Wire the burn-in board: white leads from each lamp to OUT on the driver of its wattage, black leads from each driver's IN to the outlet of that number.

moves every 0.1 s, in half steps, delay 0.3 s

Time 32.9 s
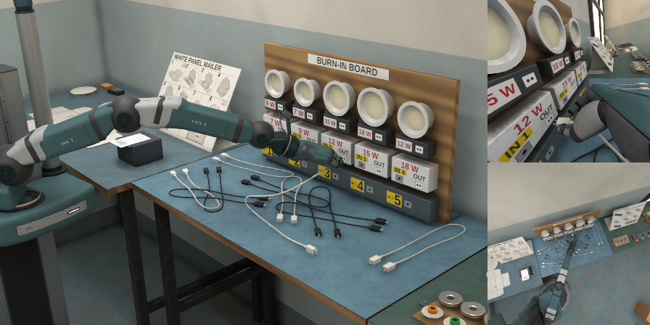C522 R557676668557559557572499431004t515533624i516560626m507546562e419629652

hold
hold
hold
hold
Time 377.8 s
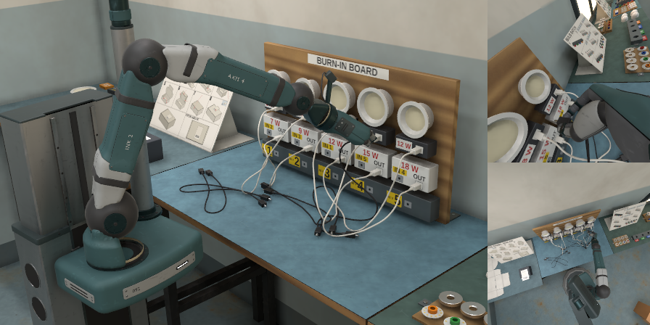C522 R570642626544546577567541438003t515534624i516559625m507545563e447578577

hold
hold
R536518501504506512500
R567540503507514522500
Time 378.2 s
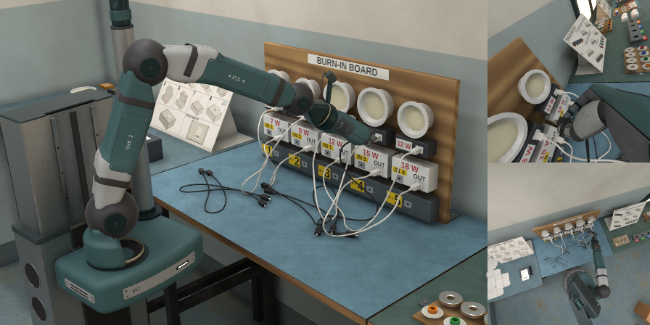C522 R570642626544546577567541438003t515534624i516559625m507545563e447578577

R563570504506510519500
R526582503502504507500
R504584500
R502590501
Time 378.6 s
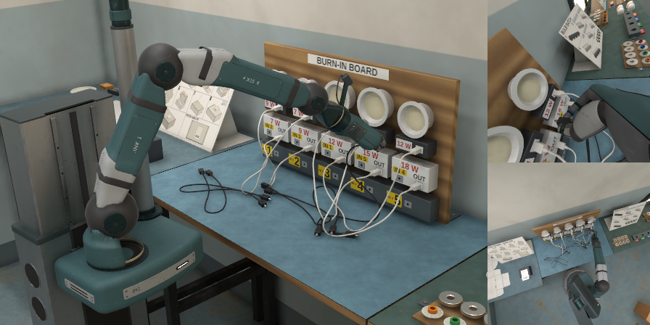C522 R579647627543548576559549436003t515534624i516559625m507545563e455581579

R506592502
R504588501
R504586500
R507584498
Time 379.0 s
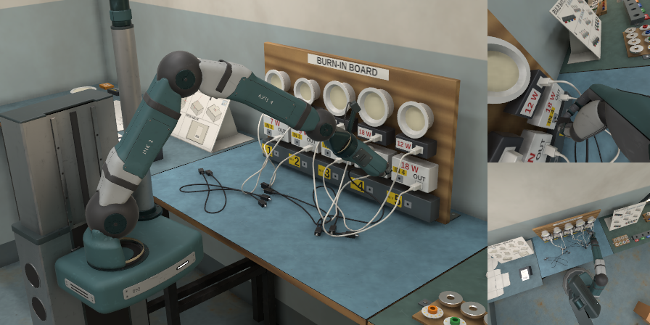C522 R581666628543548576558549436003t515534624i516559625m507545563e464586582

R516572487500504500500
R524554475500506500500
R531540469500506500500
R535530470500506500500
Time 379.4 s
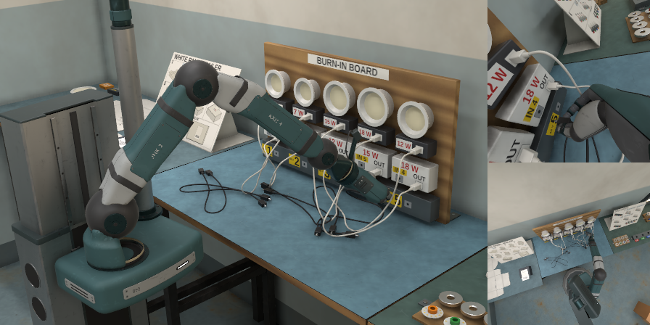C522 R582681628543548576558549436003t515534624i516559625m507545563e472592585

R531518486
R525506501
R513500505
R506500502
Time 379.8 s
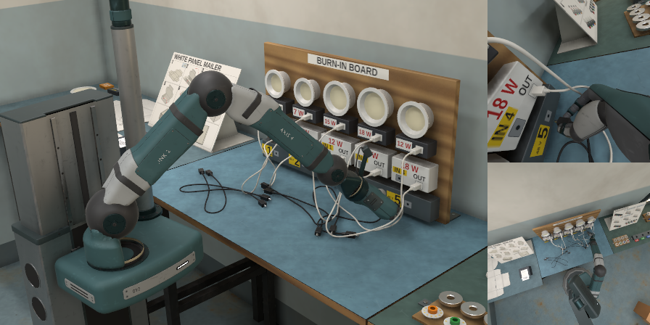C522 R588691623546548574556549433003t515534624i516559625m507545563e479598585

hold
hold
hold
hold
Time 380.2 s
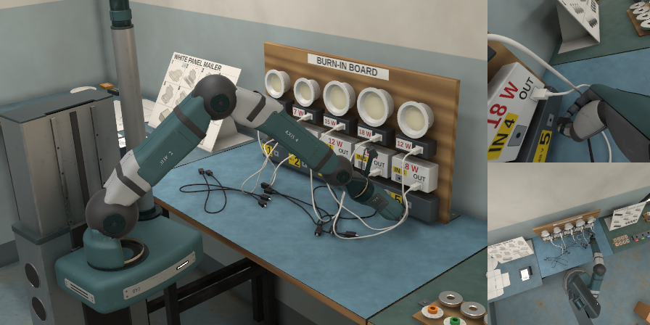C522 R592691623546548574556549433003t515534624i516559625m507545563e481601585

hold
R502500505500498500500
R508498507498498499500
R508498507
R506498507
R504498506
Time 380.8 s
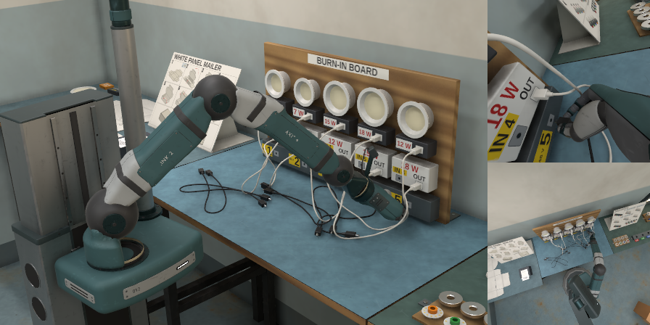C522 R592691623546548574556549433003t515534624i516559625m507545563e481601585

R504500506500500500500
hold
R503500503
R502500505
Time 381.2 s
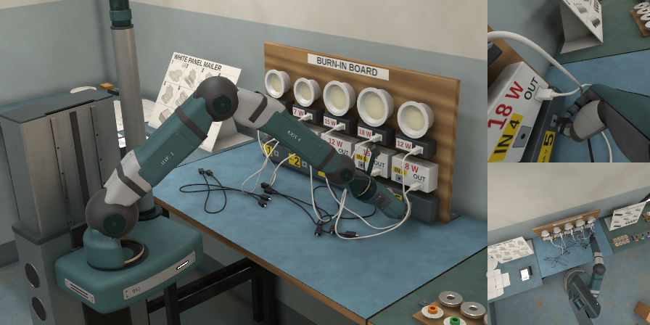C522 R593691624546549574556549433003t515534624i516559625m507545563e482602585

R502500505
hold
R501500503
hold
